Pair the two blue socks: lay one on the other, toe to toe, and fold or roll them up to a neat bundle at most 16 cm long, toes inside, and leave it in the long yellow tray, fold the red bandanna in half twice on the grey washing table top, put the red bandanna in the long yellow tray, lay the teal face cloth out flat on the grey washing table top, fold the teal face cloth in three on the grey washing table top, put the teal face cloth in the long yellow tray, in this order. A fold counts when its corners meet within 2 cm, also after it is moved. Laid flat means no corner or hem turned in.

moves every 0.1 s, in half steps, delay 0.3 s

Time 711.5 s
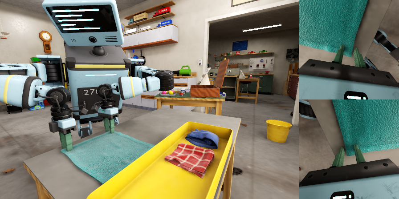C512 R414575381503600498580496441031e340499365 L446576423503600497420505559030e519510439

R505504497 L505504497
R505504495502500502494 L505504497500500500492
R507504495 L507504495
R507504495500500500495 L506504497
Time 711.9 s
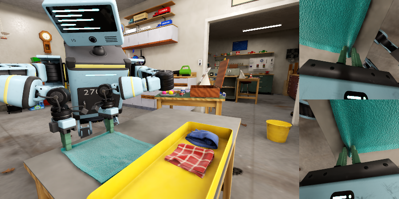C512 R415575380504600497580495441014e340500365 L447576423504600497420505559015e519510439

R507504493 L509504495
R507504493 L509504493
L509504495
R505504497 L506504497
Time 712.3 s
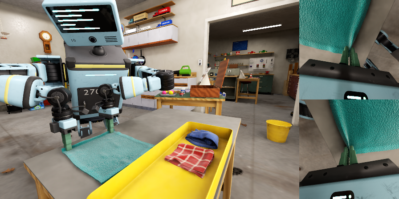C512 R416575380503600498580496441004e342500364 L447576422504600497420505560006e520510439

hold
hold
L502504498
hold
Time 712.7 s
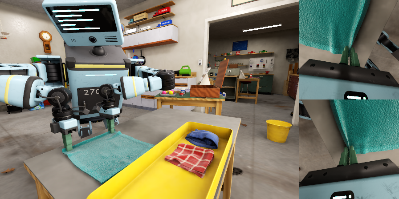C512 R417575379503600498580496441004e342500364 L449576422504600497420505560006e521509440

R500504498500500500504 L502504498502500500497
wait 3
R503490496502502502490 L505490497502500502500
R507474493503502505500 L509474493503500506500
R518452486507500509500 L518452488507500509500
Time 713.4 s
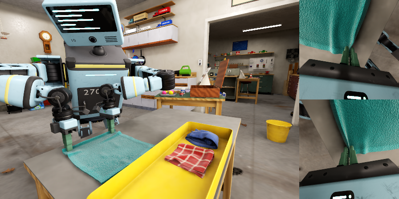C512 R417575379503600498580496441005e343500364 L449576421504600498420504560005e521509440

R527436478510500514500 L527436480510500512500
R541436467510500516500e560462490 L541436469512500514500
R552448459512500516500e570468492 L554448461514500516500
R562472450512500516500e582484493 L563472454514500518500
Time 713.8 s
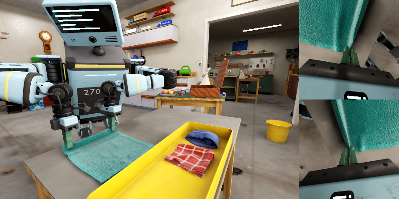C512 R419569377500600500580500440004e345497363 L451570420500600500420500560005e524507442

R564498448512500516500 L565498451512500518500
R557526451512500518500 L561528456512500516500
R548544458510500516510 L552544463512500516510
R532554470508500513503 L536552475510500514503
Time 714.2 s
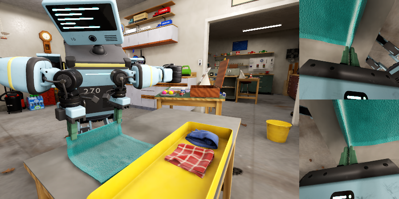C512 R430558369488599509579515441004e360491362 L462559412488599509421485559005e532502449

R519548480507500511506 L522548485507500509506
R510530489 L511528491503500505500
R507510493500500502512 L507510495502500502511
R511494491 L509494491
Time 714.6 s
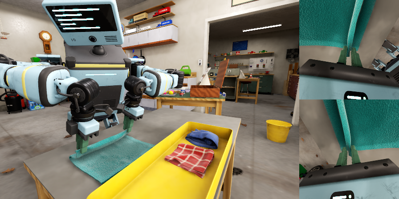C512 R440566360477596518577530443008e379497363 L473567404476595518423470557010e535510453

R518486486500500500503 L516486486e502486498
R532476476497502495500 L532476474497500495500e503476496
R547470464493502493503 L545470464495500493506e501472494
R563468452490500486500 L562468450490500486500e499468492
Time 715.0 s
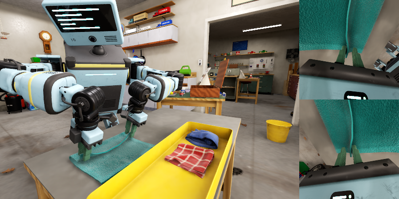C512 R442569358474594520576533444021e384500364 L475570402473594520424467556021e535512454

R575474444486500482503 L573474440486500482500e495468489
R579490438483502477500 L578490434483502477500
R575504442483502477500 L575504438483502477503
R557512455486500484500 L557512453486500482500
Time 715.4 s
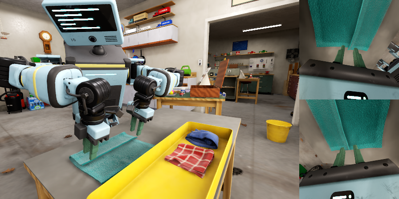C512 R452563351479596516577526442027e392498366 L485564395479596516423473558027e535506452

R538510471490500488500 L537510469491500489500
R520508485 L516508484495500493500
R509504493496500497500 L507504493
R502502498
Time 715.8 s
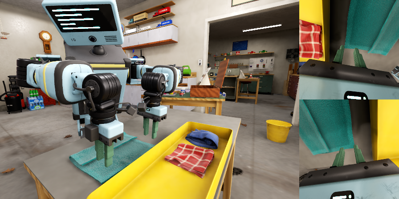C512 R467563339493600506579509439030e403499372 L501564382493600505421491560030e533503450

hold
hold
hold
R492522503e487502494 L493522505
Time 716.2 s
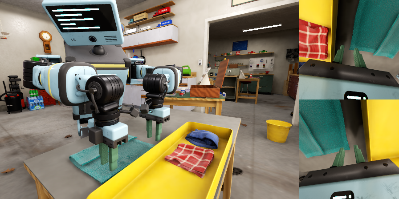C512 R470564338496600503579505439030e405500373 L503565380496600503420495560030e533503450

R485542506 L486542512
R485548506 L486548512e500518502
R489538505 L491538507
R494528503 L495526503
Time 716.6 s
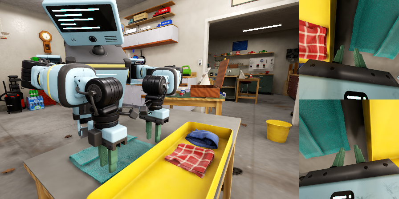C512 R469567338496600503579505439030e404500372 L502568381496600503420495560030e533504450

R498516500 L500516502
R502506500 L500506500
hold
hold
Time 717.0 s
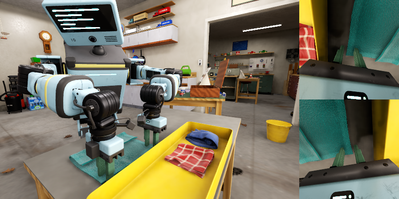C512 R467575339496600503579505439030e402504371 L500575382496600503420495560030e533508450

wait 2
L500502500
R500504500
L500504500
R500504500 L500506500
R500506500
hold
R500506500500500498493 L500506500500500500493
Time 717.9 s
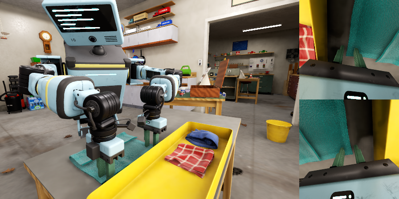C512 R467575339496600503579505439030e402505371 L500576382496600503420495560030e533508450

R498506502 L498506502
R495506503500500500486 L498506502500500500490
R495506503 L497506504
R494506503500500500492 L495506503500500500492
R493508505 L493506505
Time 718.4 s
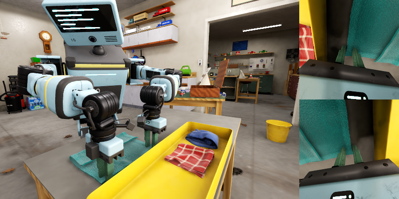C512 R467575339497600503579504439018e401505371 L500576383496600503420495560018e533508450

R493508505500500500495 L493506507500500500495
R491506505 L493506507500500500495
R492506503 L493508505
R494506503 L495508503
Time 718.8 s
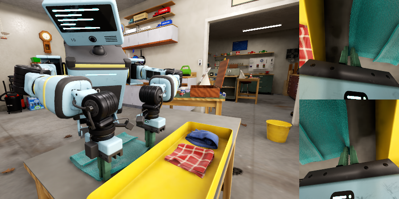C512 R466575340497600502579504439004e399504370 L499576383496600503420495560006e533508450

hold
hold
R496506499
hold
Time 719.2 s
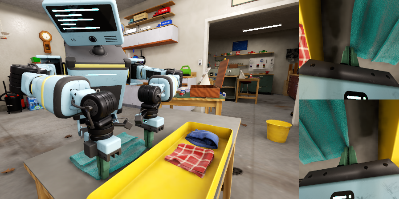C512 R465575341497600502579504439004e397504369 L498576384496600503420495560003e533508451

hold
hold
R496494501500500498504 L495494505500500498497
R489478505499500496500 L490478511499500494500
R480456513493500493500 L481456518495500491500
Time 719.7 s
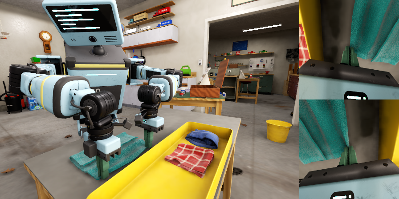C512 R465575341497600502579504439004e397504369 L498576384496600502420495560003e533508451

R469438522491500491500 L470438524491500489504
R455436532491500489500 L457436534492500487500
R444444541492500487500e402456480 L446446543492500487500e500462498
R435460545492500487500 L438462550491500489500e493468491
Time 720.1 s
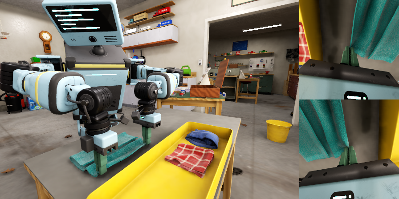C512 R462570342500600500580500439004e391500366 L495571386500600501420499561003e534506451

R429476549491500489500 L434476553491500489500
R426496552491500489500 L432494555492500487500
R428510551491500489500 L434512551490500486500
R435532545491500489500 L441532548490500486500
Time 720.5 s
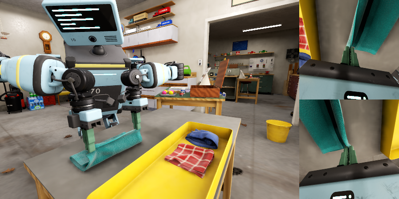C512 R451558350510599493579488440004e370492362 L484559395509599493421512560003e535498451

R446548537490500486510 L452548542492500487510
R460550527491500489504e450520509 L466550530493500489505
R475542517493500491505e469518508 L477542517493500491512e469518477
R486524510 L487524508
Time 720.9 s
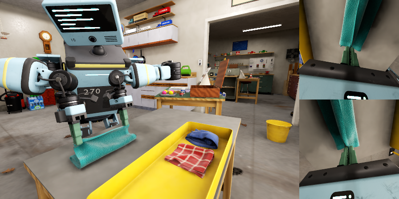C512 R437560361519597486578477441004e351493362 L470561406519597485423524559003e529498445

R491508507498500498506 L491506505498500498516
R489496509 L491494509
R484486512500502500503 L486486514500498500513
R482478514504510501500 L482478516499490504500
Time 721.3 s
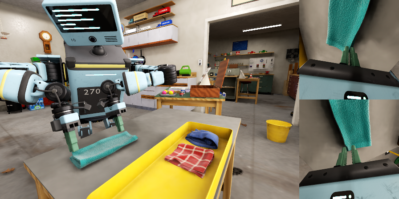C512 R430568365526595481576468443015e343497364 L464569410526595481425532557006e523502441

R482474512510522501506 L484474512497480510506
R494476501518540501500 L495476503494462517500
R507480491524556499506 L509480493493444523506
R516484484528566500500e523492493 L520484489492432527500
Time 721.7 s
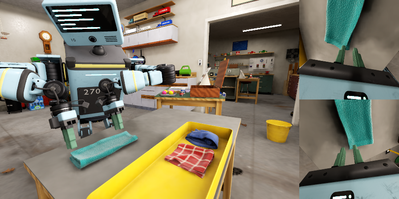C512 R427565368526595481573468440024e339496365 L461566413526595481423532555024e521502439

R519486480528570500505e525494493 L522486487494428527506
R519490480526574502500e531496492 L522490487496426528500
R517498482527576506504 L522496487496426528503e532520533
R519502480525576508500 L524502487498426526500e528520532
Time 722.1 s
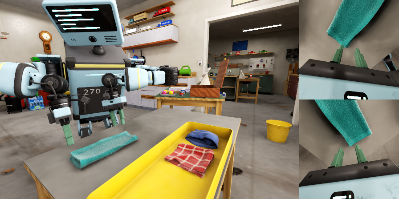C512 R428561367520597489545481413036e341495364 L462562412517597484404520519036e526505443

R521502481523574509500 L524504485501426524500e526522532
R519508482521570511500 L522510487505430525500e518526529
R517510482519566511500 L520510487505436521500
R512510488513550508500 L514508490504450517500
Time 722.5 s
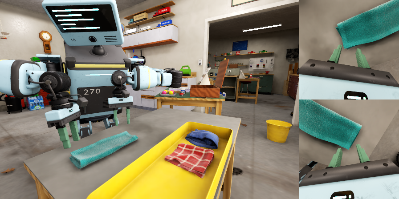C512 R432560362513599499490501400045e348494363 L467561409505599488407500464045e533509451

R507508493509530505500 L509506495503468510500
R503502496504516503500 L504502499501484504500
R502500498
R500500500500502500500 L500500498500500500500
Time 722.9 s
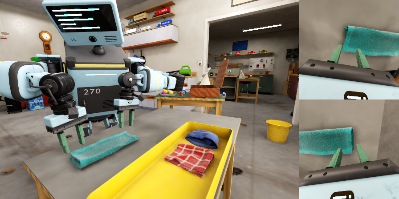C512 R435562359507599509446511417045e355496362 L472563407494599491434489426045e537514456

hold
hold
hold
L498500502500512498500
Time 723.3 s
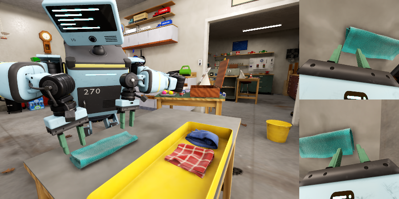C512 R436562358507599510439512421045e356496362 L472563406493599491440489421045e537515457

L495502503501526496500
L492506503501544492500
L489508505504560488497
L487508504504572484500e482482473
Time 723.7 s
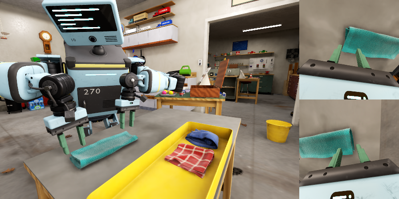C512 R436562358507599510439512421045e356496362 L472563406493599492435489425045e537515457

L487508506504576484500e480478471
L487506504504578484500
L487508504504576484500
L487508504504574486500
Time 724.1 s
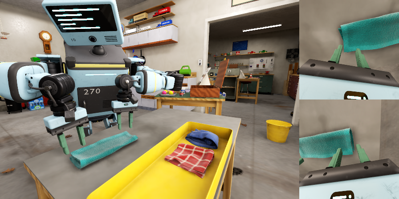C512 R436562358507599510439512421045e356496362 L470565407500600496407498463042e534513453

L489512505504568488500
L494518501503548490500
L496524501501530494500
L496526501500514498500e494504497
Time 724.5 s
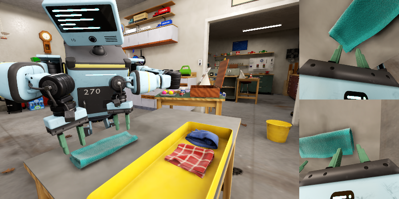C512 R436562358507599510439512421045e356497362 L467566408508600497402509518042e530510448

L500526500
L500522498500500500500
L500520500
L500514500
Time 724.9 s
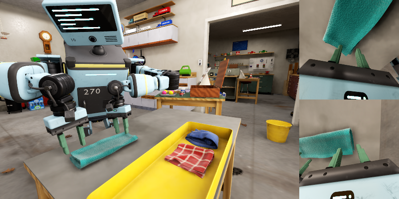C512 R436562358507599510439512421045e356496362 L466571409511599496408512537042e528510446

L500508500
hold
L500504500
hold
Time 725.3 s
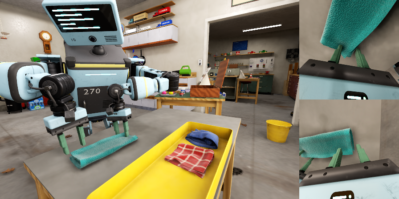C512 R436562359507599510439512421045e356496362 L466575408512599496408512537042e527512446

hold
L498504502500500500494
hold
L496502501500500498490
L494504503500500498500
L494504503498500498494
L494504503498500498500
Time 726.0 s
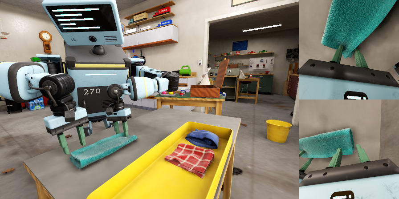C512 R436562359507599510439512421045e356496362 L466575408512599495408513537036e527512446

L495504503500500498500
hold
hold
hold
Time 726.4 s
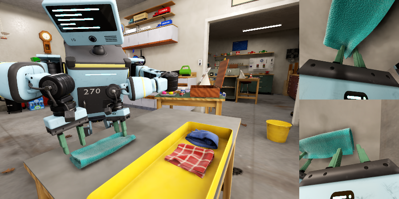C512 R436562359507599510439512421045e356496362 L465575409515599494409516537027e526512444

L498502502
L498498502
L498494502
L500490502500500502504
L500484502501500504500
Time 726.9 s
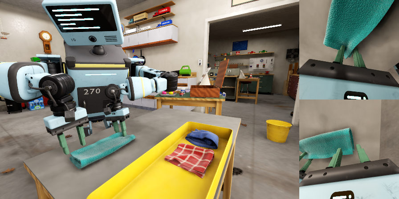C512 R436562359507599510439512421045e356496362 L465575409516599494409517537027e525512444

L500478502505500509506
L500474502506500515500
L500474502507500519503
L500478502506500517500
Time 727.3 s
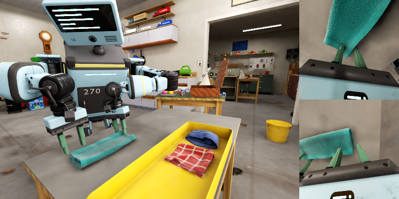C512 R436562358507599510439512421045e356496362 L464572409513599495408514537036e526511444

L500486500505500511500
L500494500
L500498500502500502500
hold
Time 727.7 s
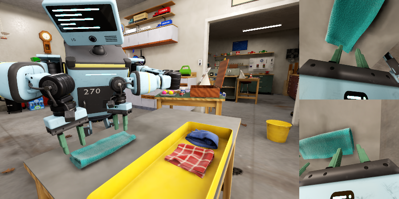C512 R436562358507599510439512421045e356496362 L464567410501600500407501538040e530510448

hold
hold
L498504502501506504500
L498508502503512508495
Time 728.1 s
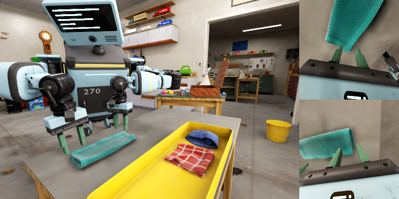C512 R436562358507599510439512421045e356496362 L464566410500600501407499538040e531510449

L498516502506518513500
L498520502508520515495
L498520502507514511500
L498518500503508506500
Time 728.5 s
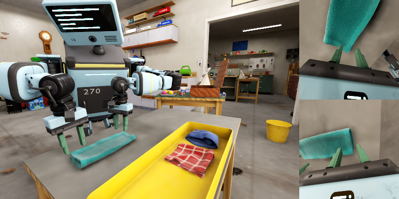C512 R436562358507599510439512421045e356496362 L464568410496600502410495543035e531511449

L498516500
L500514500
L500510500
L500506500
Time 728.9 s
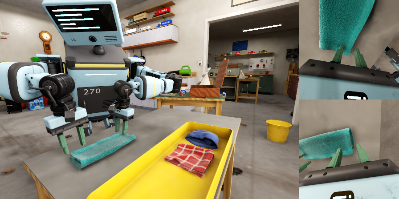C512 R436562358507599510439512421045e356496362 L464572410489599507415486551034e532515451

L500504500
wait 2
L500502500502500502495
L502502498501500504500
L505502497503500506491
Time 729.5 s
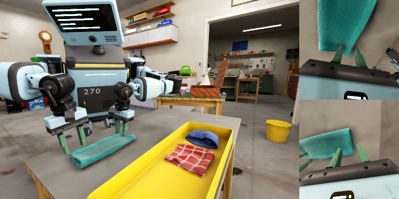C512 R436562359507599510439512421045e356496362 L464573410489599507415487551034e532516452

L506502497505500507500
L506502497505500509492
L509504495505500509500
L506504497505500507494
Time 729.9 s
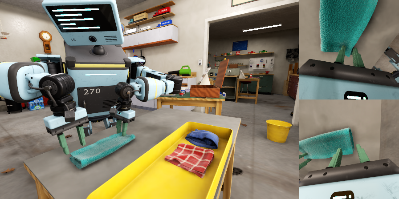C512 R436562359507599510439512421045e356496362 L464573410485599509416483551023e532516452

L507506495503500505500
L506506497504500503496
L508504497
L506504497500500500500
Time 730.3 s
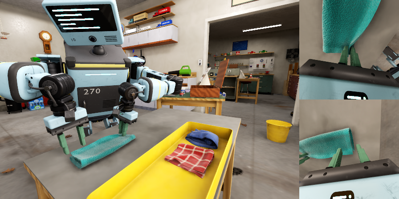C512 R436562359507599510439512421045e356496362 L466573409480597512417477550010e533517454

hold
hold
L502504498500500500490
hold
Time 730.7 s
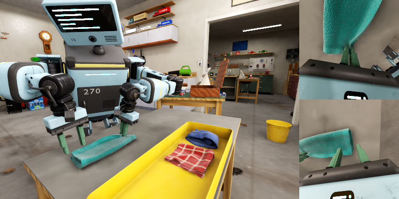C512 R436562359507599510439512421045e356496362 L467573408479597513417475550005e534518454

hold
hold
L502502500
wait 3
L502502498498498498500
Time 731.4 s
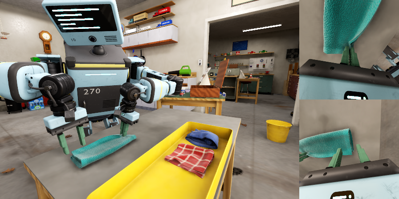C512 R436562359507599510439512421045e356496362 L467573408479597513418475551004e534518454

L502500498499498496500
L503496496497498492500
L503494496495500491500
L503494496495500491500
L502494498497500494500
